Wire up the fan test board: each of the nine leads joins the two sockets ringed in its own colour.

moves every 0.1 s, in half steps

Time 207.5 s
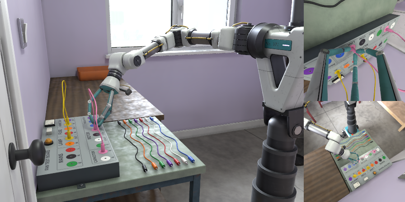C517 R443600502471577443467436430016t500480699i507509697m492508697e532520599

R507524501
hold
hold
hold
R504510500t500503500i507499503m493500503
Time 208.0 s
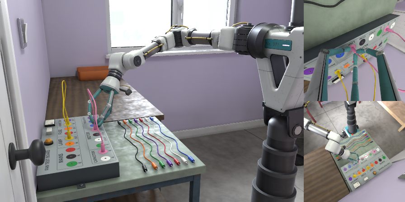C517 R443600502471577443467436430016t500480699i507509697m493509697e532520599

R502496499t500504499i501496501m499496501e497490497
R501492497t500507498i497493499m503494499
R500488496t500500501i507497501m495499501
R505482502t500498501i508498502
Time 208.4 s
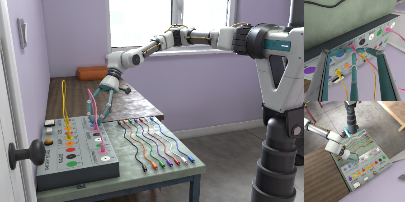C517 R442600502472578444466437430016t500485699i512507698m488506698e532519599

R510472507501502497500i508500502m493504502
R509442505500508491500i502501501m498502501
R507412501500514485500i499501500m501501500
R504392498498522477500i498501500
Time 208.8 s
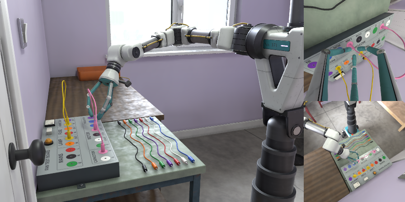C517 R443593503473579445462439431023t500483699i516508700m484509700e533518600

R503386497498528470500
R504388494498532466500e484460483
R505388491499534463500m500499500e481456476
R506388489499534463500e479450472
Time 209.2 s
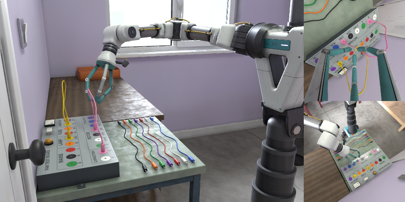C517 R444574503479583448438448441022t500483699i515509700m485509699e531512598

R510390489499534463500
R514392483497534464500
R519392479497534464500
R528398468497534464500
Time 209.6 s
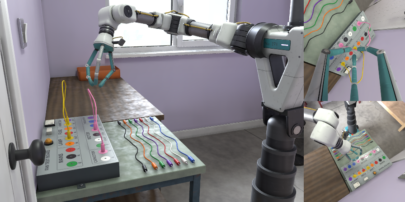C517 R446557500486586451419461455022t500483699i515509700m485508699e528504594

R534404459499534463500
R545416448499534463500e482454464
R552428440499534463500e486458467
R560442432497534464500e486460467
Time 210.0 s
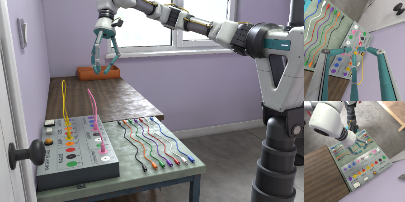C517 R452546494493587452408476470022t500483699i515509700m485508699e525497588

R564456428497534464500e487468471
R569468424497534464500e488472473
R570480421497534464500e489478474
R570490421497534464500e490482476
